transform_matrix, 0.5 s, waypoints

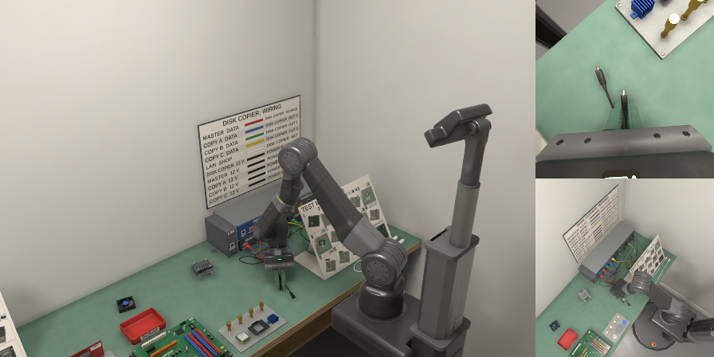R 437 115 15, -28 20 -94, 59 81 -1, 10. Base. Camera -664 1061 1189, 69 -57 -44, -65 -76 -4
matrix: -0.760 0.586 -0.283 0.437 0.551 0.811 0.198 0.115 0.345 -0.006 -0.939 0.015; gripper: 0.010
base: 0.000 0.000 0.000

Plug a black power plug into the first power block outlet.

matrix: -0.703 0.661 -0.263 0.442 0.622 0.751 0.223 0.120 0.345 -0.007 -0.939 0.050; gripper: 0.000
